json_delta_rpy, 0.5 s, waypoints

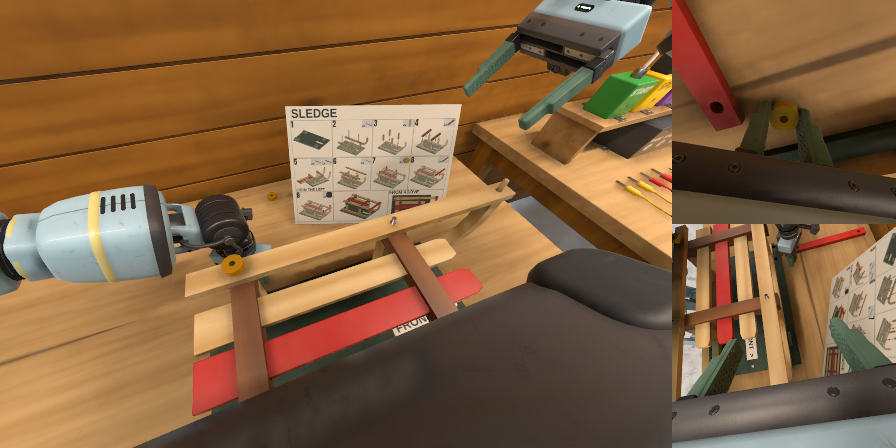R 430 -356 370, -1 71 -71, 100 1 0, 96. L 476 72 14, 0 0 -100, -50 -86 0, 28. Base. Head -20 52. Camera 195 -26 514, 58 -21 -79, -34 -94 0

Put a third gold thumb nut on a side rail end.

{"right": {"position": {"x": 0.1, "y": 0.9, "z": 0.4}, "rotation": {"roll": -0.1, "pitch": 0.0, "yaw": 0.9}}, "left": {"position": {"x": -3.4, "y": -9.4, "z": 60.0}, "rotation": {"roll": -0.3, "pitch": -0.2, "yaw": -0.2}, "grip": 0.00}, "base": {"forward": -0.3, "left": -0.2, "turn_left": 0.0}}
